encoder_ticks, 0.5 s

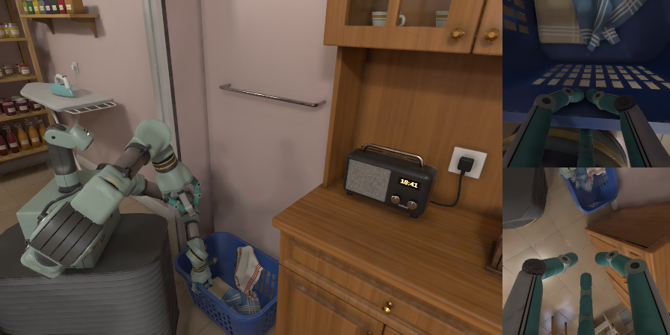R joints 139 41 -94 108 -91 107 -132, 409 -142 921, 28 19 -94, 95 -22 23, 30, tips 0 -22 146, 20 11 146, -20 11 147. L joints 53 34 -106 95 -157 81 40, 379 218 247, 4 17 -99, 96 -27 0, 11, tips 0 9 147, 10 -7 145, -17 -10 146. Torso joints 10. Camera 531 -909 1400, 6 90 -43, 100 -7 0
3627,2512,979,3279,1009,3264,544,30,0,-22,146,20,11,146,-20,11,147,2653,2435,837,3125,261,2969,2500,11,0,9,147,10,-7,145,-17,-10,146,10

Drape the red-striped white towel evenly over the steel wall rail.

3626,2511,979,3279,1009,3264,544,29,0,-23,146,20,11,146,-20,11,147,2654,2436,838,3125,264,2968,2498,78,0,45,147,39,-22,147,-43,-25,147,10
